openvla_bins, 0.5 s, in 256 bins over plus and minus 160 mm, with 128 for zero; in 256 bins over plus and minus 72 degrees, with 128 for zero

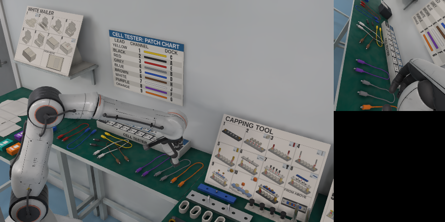R 20 199 1415, 24 80 54, -34 -45 82, 17, tips 24 38 155, 24 91 157, 9 62 106, -14 57 94, -30 55 85. Base. Camera 983, -1 -87 -49

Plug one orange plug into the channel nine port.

142 158 141 127 125 131 21 128 130 127 128 125 127 128 128 126 128 128 126 128 129 126 128 128 128
